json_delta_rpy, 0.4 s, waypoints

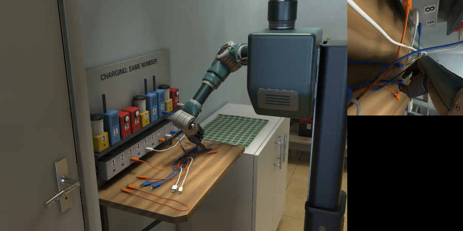R 426 -342 25, -47 -44 -77, 68 -73 0, 6, tips 15 32 124, 15 61 125, 7 44 74, -10 40 66, -21 39 59. Base. Camera -146 1043 625, 43 -85 -29, -90 -44 -3

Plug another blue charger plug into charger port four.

{"arm": {"position": {"x": -6.4, "y": -6.5, "z": 31.2}, "rotation": {"roll": -2.4, "pitch": 2.3, "yaw": 11.2}, "grip": 0.13, "thumb": {"thumb_x": 0.0, "thumb_y": -5.0, "thumb_z": 0.0}, "index": {"index_x": 0.0, "index_y": 5.0, "index_z": 0.0}, "middle": {"middle_x": -0.1, "middle_y": 0.1, "middle_z": -0.1}, "ring": {"ring_x": -0.1, "ring_y": 0.5, "ring_z": -0.8}, "little": {"little_x": 0.3, "little_y": -0.1, "little_z": 0.1}}, "base": {"forward": 0.1, "left": 0.0, "turn_left": 0.0}}
